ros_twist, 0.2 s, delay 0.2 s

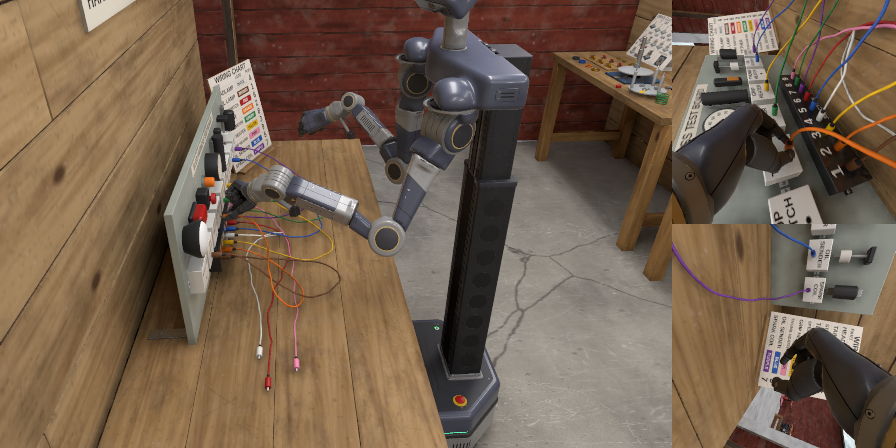R 422 -488 971, 32 -69 -64, 90 43 0, 13, tips 15 27 125, 15 66 125, 6 44 74, -10 41 66, -21 40 59. L 645 106 975, 74 2 -67, -3 100 0, 3, tips 15 -34 125, 16 -58 126, 7 -45 63, -10 -43 56, -22 -42 51. Base. Camera 424 1415 1733, -5 -85 -52, -100 6 0

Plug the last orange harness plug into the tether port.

right_twist: {linear: {x: 0.000, y: 0.000, z: 0.000}, angular: {x: 0.00, y: 0.00, z: 0.00}}
right_gripper: {position: 0.012}
right_thumb: {thumb_x: 0.000, thumb_y: 0.000, thumb_z: 0.000}
right_index: {index_x: 0.000, index_y: 0.000, index_z: 0.000}
right_middle: {middle_x: 0.000, middle_y: 0.000, middle_z: 0.000}
right_ring: {ring_x: 0.000, ring_y: 0.000, ring_z: 0.000}
right_little: {little_x: 0.000, little_y: 0.000, little_z: 0.000}
left_twist: {linear: {x: 0.013, y: 0.004, z: 0.003}, angular: {x: 0.00, y: 0.00, z: 0.00}}
left_gripper: {position: 0.000}
left_thumb: {thumb_x: 0.000, thumb_y: -0.014, thumb_z: -0.005}
left_index: {index_x: 0.003, index_y: 0.009, index_z: 0.001}
left_middle: {middle_x: 0.000, middle_y: 0.000, middle_z: 0.000}
left_ring: {ring_x: 0.000, ring_y: 0.000, ring_z: 0.000}
left_little: {little_x: 0.000, little_y: 0.000, little_z: 0.000}
cmd_vel: {linear: {x: 0.000, y: 0.000}, angular: {z: 0.00}}
